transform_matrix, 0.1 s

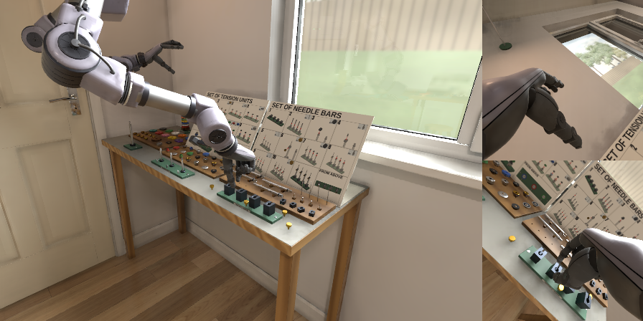R 299 -387 80, 7 0 -100, 85 53 6, 11, tips 15 29 125, 22 65 126, 5 44 74, -11 40 66, -27 38 59. L 289 256 416, 92 -15 -37, -34 20 -92, 96, tips 15 12 123, 26 -105 124, 5 -106 125, -16 -106 122, -40 -102 103. Base. Camera -19 -1079 434, 40 84 -35, 90 -43 1
right matrix: -0.530 0.846 0.067 0.299 0.848 0.531 0.003 -0.387 -0.033 0.059 -0.998 0.080; gripper: 0.011; thumb: 0.015 0.029 0.125; index: 0.022 0.065 0.126; middle: 0.005 0.044 0.074; ring: -0.011 0.040 0.066; little: -0.027 0.038 0.059
left matrix: -0.210 -0.339 0.917 0.289 -0.968 0.202 -0.147 0.256 -0.135 -0.919 -0.370 0.416; gripper: 0.096; thumb: 0.015 0.012 0.123; index: 0.026 -0.105 0.124; middle: 0.005 -0.106 0.125; ring: -0.016 -0.106 0.122; little: -0.040 -0.102 0.103
base: 0.000 0.000 0.000

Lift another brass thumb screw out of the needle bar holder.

right matrix: -0.562 0.826 0.030 0.312 0.827 0.562 0.018 -0.422 -0.003 0.035 -0.999 0.065
left matrix: -0.208 -0.341 0.917 0.289 -0.969 0.202 -0.145 0.257 -0.135 -0.918 -0.372 0.416
